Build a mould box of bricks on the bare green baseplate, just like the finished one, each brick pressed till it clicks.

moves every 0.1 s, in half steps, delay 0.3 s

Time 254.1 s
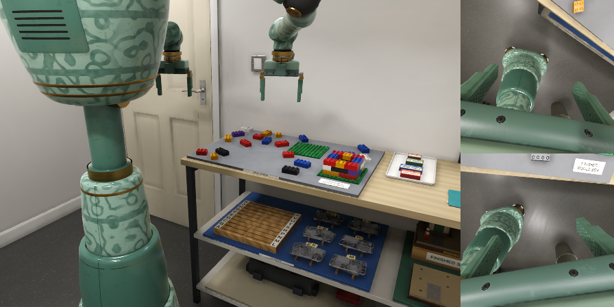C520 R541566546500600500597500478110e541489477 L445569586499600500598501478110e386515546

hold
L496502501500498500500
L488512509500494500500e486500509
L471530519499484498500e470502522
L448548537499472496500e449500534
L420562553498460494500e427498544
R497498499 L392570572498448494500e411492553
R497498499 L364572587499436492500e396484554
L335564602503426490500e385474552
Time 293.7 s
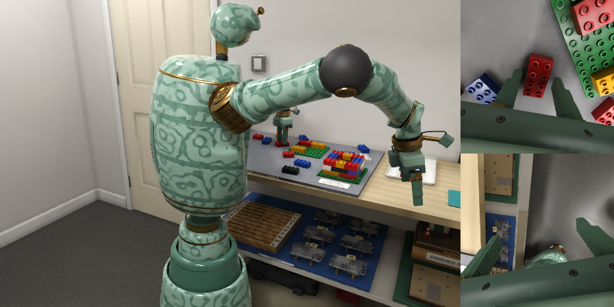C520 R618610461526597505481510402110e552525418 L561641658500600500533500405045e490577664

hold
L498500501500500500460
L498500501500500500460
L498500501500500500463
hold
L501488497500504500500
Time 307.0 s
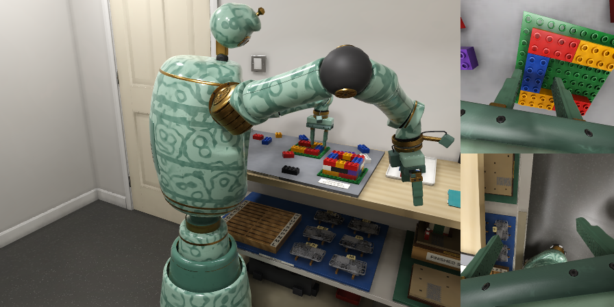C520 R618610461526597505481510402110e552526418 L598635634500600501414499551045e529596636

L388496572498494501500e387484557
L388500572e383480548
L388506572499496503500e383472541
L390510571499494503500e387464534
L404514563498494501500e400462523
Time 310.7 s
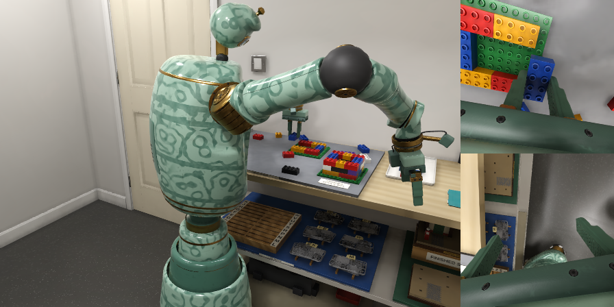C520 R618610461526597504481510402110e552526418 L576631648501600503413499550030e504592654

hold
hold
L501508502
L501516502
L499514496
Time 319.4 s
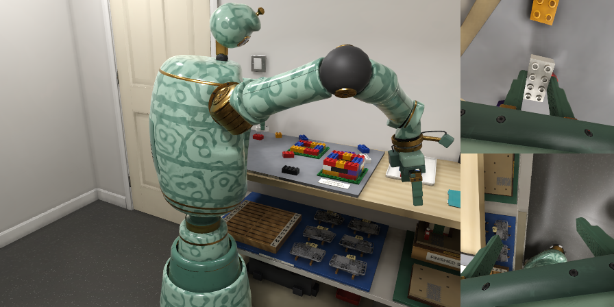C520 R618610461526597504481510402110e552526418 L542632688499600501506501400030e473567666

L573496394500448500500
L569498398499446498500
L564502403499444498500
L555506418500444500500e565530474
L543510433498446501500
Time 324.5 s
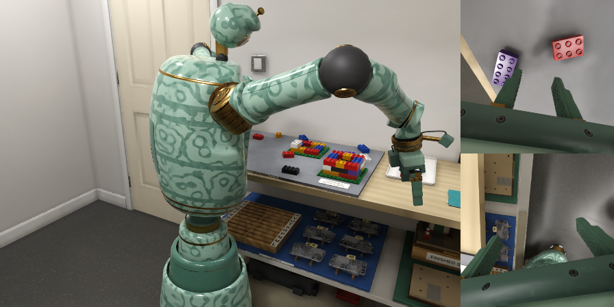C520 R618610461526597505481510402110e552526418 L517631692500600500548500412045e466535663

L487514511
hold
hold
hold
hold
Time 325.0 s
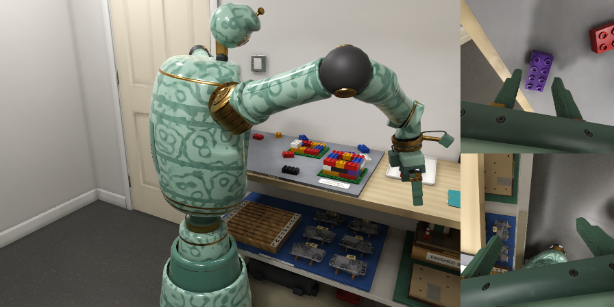C520 R618610461526597505481510402110e552526418 L508636700500600500536500407045e464537663

hold
L502500499
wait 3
L499512498500502500500
L499526496
L499530498
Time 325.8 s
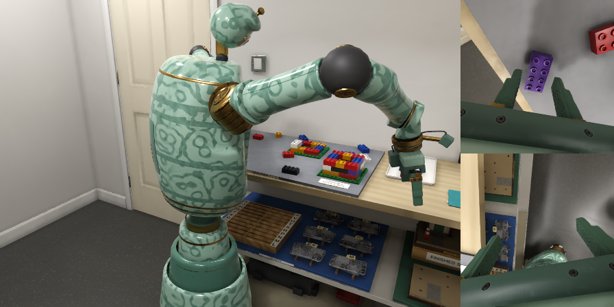C520 R618610461526597505481510402110e552526418 L509636700500600500536500407045e464538663

L500522500
L500512500
hold
hold
hold
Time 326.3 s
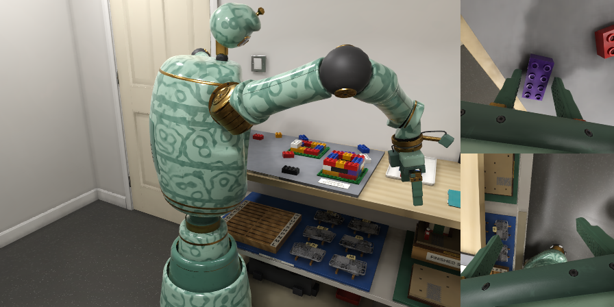C520 R618610461526597505481510402110e552526418 L509642700500600500535500406045e465541664

L498498501500500500460
L500498500500500500460
L500500500502500499460
L499500498500500500490
L504490494500496500490
L518470485500490500490
L542458463500484500500
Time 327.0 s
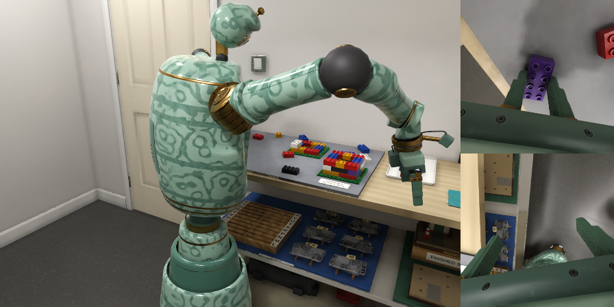C520 R618610461526597505481510402110e552526418 L509642700500600500535500406030e465541664

L574460436500478500500
L595470418500476500500
L604478412498476501500
L605482410498478501500
L605484410497482499500
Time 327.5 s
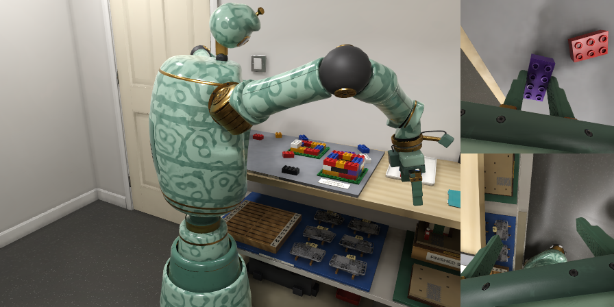C520 R618610461526597504481510402110e552526418 L517635692500600500545501411030e466538664

L604486412499482498500e541640508
L605486414499482498500e564660493
L608488413502482499500e593638480
L608490411502482499500
L609492408502482499500
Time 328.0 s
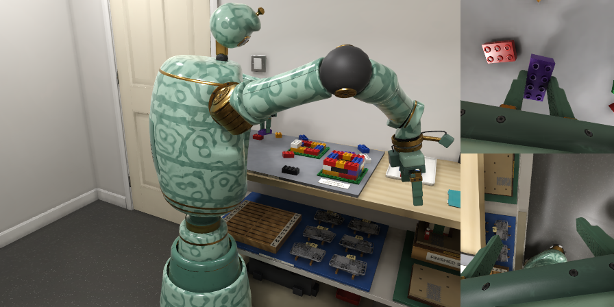C520 R618610461526597504481510402110e552526418 L544631669499600499561500421030e474559667

L607494409500482500500
L606496411500480500500
L603500415499480498500
L590506422499478498500
L575512433499476498500e576516442
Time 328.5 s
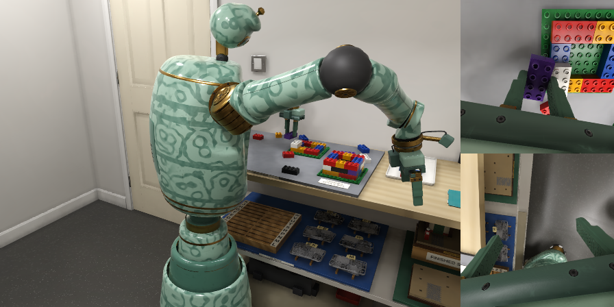C520 R618610461526597504481510402110e552526418 L573628646499600500573500432030e503584659

L553518454500480500500e553518453
L528528477500488500500
L510528492
hold
hold
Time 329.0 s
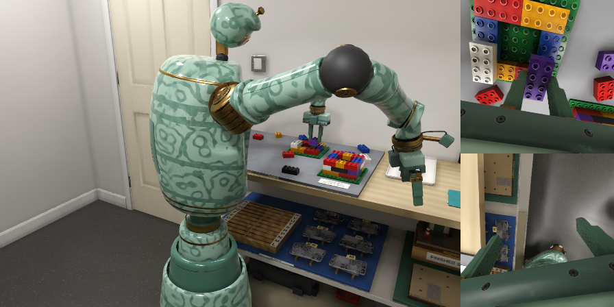C520 R618610461526597504481510402110e552526418 L595630627499600500585500447030e526588644

hold
hold
L498500501
hold
L496500501
hold
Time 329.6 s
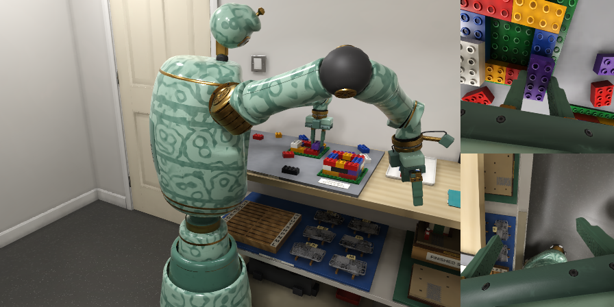C520 R618610461526597505481510402110e552526418 L596634626500600500586500449030e527590643

hold
hold
L497504499499500498500
L495508498
L499508498
L504502499
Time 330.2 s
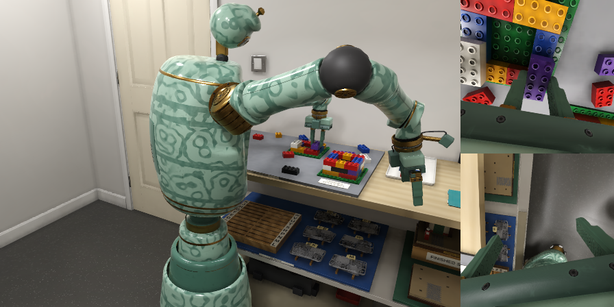C520 R618610461526597505481510402110e552526418 L596634626500600500586500449030e527590643

L500502500
L495502504
L495508504
L498516501
L500524500
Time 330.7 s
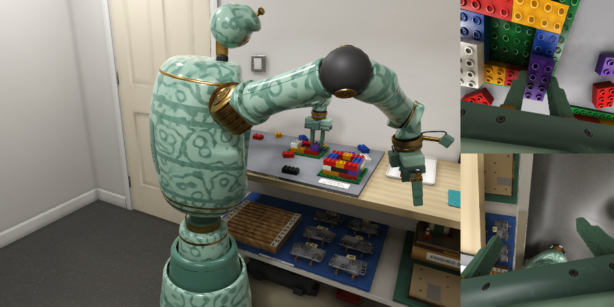C520 R618610461526597505481510402110e552526418 L596635626500600500586499449030e526590643

L500532500
L500530500
hold
hold
L498514501
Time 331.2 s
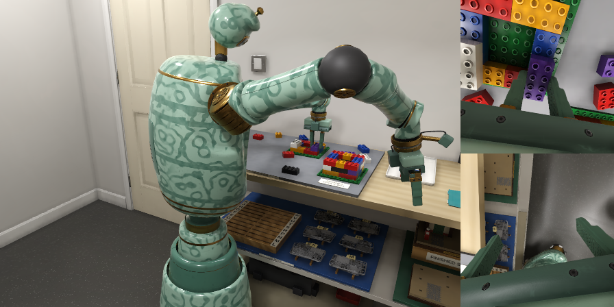C520 R618610460526596505481510402110e552526418 L596636626501600500586499449030e526591643

L498502501500500500500
L497500499
L497500499500500500515
hold
hold
hold
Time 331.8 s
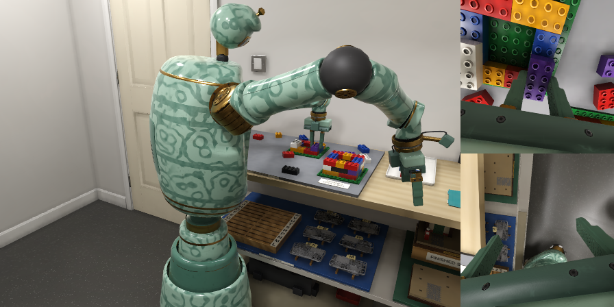C520 R618610461526597504481510402110e552526418 L596636626501600500586499449030e525591643

hold
hold
L498494501
L498476501
L497458497500506500500
L487458483500528500500
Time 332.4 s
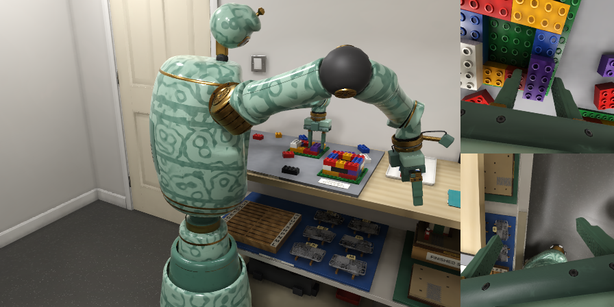C520 R618610461526597505481510402110e552526418 L595636626501600500586499449045e525591643

L474470465500552500500
L455480438500568500500e487508505
L438488414500574500500e485514501
L429496402501572502500e489514498
L426504398501568502500e495514493
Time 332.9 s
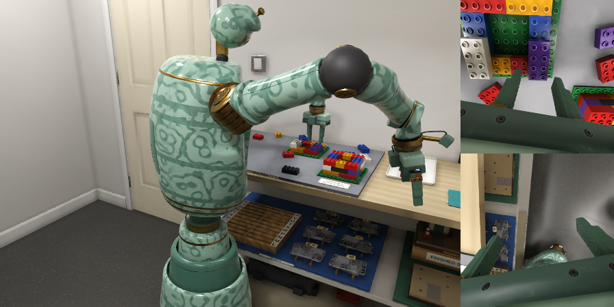C520 R618610461526597505481510402110e552526418 L592628621501600500570499429045e525588645

L426510398501566502500e501520487
L426514398501566502500e508524480
L429518401499566503500e513528472
L433522407499568503500e513534465
L446524424499566503500e512528468
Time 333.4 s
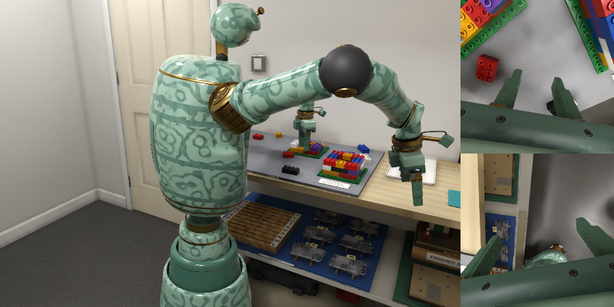C520 R618610461526597505481510402110e552526418 L574628596501600500515500401045e523592644

L459524443500560500500e508518476
L474522465500542500500
L485520482498524501500
L493512492498510501500
hold
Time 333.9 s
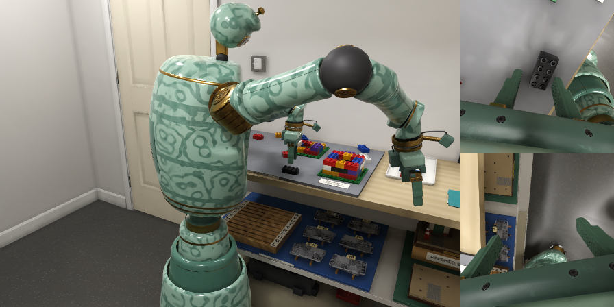C520 R618610461526597505481510402110e552526418 L560634576501600501459501409045e526598637

hold
L500498500500500500500
L501502502
L501514502
L501526502500498500500
L503530501
L500524500
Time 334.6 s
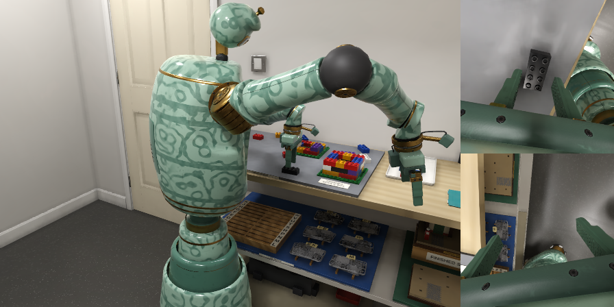C520 R618610461526597505481510402110e552526418 L559636575500600500452500412045e525601635

L500512500
L500504500
hold
hold
hold
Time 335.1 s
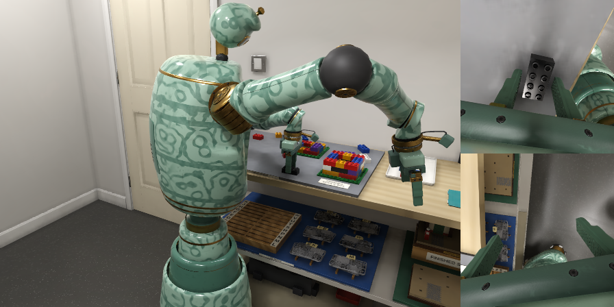C520 R618610461526597505481510402110e552526418 L559642575500600500453500412045e521605634

hold
hold
L500498500
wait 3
L499498498500500500460
L499498498500500500460
L500500500500500500460
hold
L500488504e503498501
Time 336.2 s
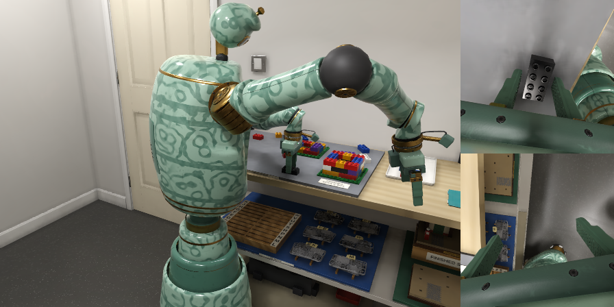C520 R618610461526597505481510402110e552526418 L559642575500600500453500412041e521605634

L504468511
L515452535499502498500
L530448568
L541454593499504498500e481462547
L547460604e473472542
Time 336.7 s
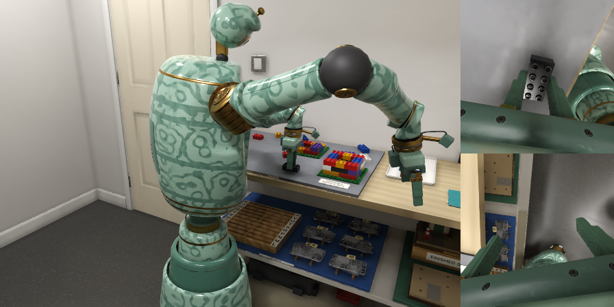C520 R618610461526597505481510402110e552526418 L560638576500600500453500412030e522604635

L547468608499502498500e472480534
L549474610e476484526
L549482608501502497500e484490519
L547488602501502497500e489494511
L541496592501502497500e493502503
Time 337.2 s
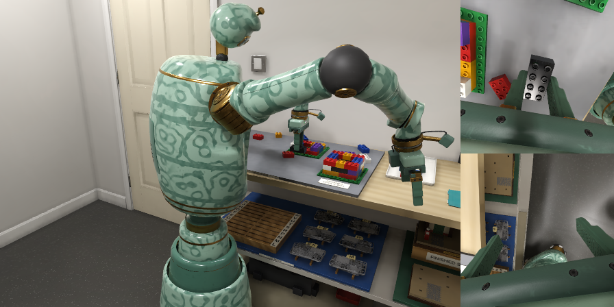C520 R618610461526597505481510402110e552526418 L571627602501600498451499413030e518595646

L535504577501502497500
L525512555501502497500
L516518532
L508516516
L502510506
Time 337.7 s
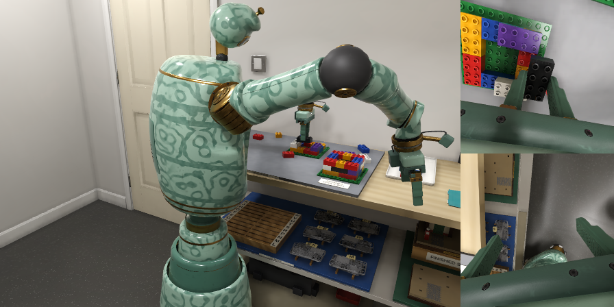C520 R618610461526597505481510402110e552526418 L582626625502600498449499414030e516594648

hold
hold
hold
L497508499
L496514500499500503500
L494512502
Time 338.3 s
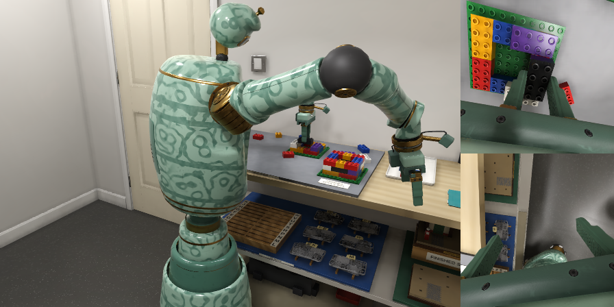C520 R618610461526597505481510402110e552526418 L584629629503600498449500414030e515596646

L493506505501500502500
L495504504503500503500
L498504501504500505500
hold
hold
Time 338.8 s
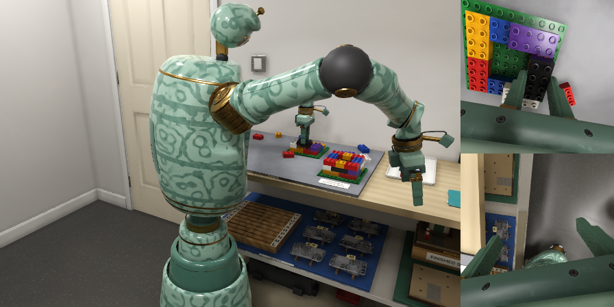C520 R618610461526597505481510402110e552526418 L583631629501600498449499414030e515597646

hold
L498506501
L498512501501502502500
L497514499
L499512498500500500500
L500508500
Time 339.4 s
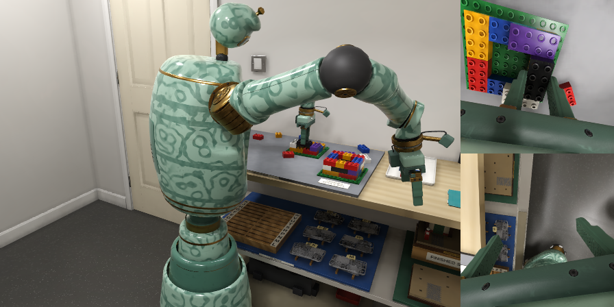C520 R618610461526597505481510402110e552526418 L583632629500600500449499414030e515597646

L501502504
L498500501
L496500495
L496506495
L499514498e498514490
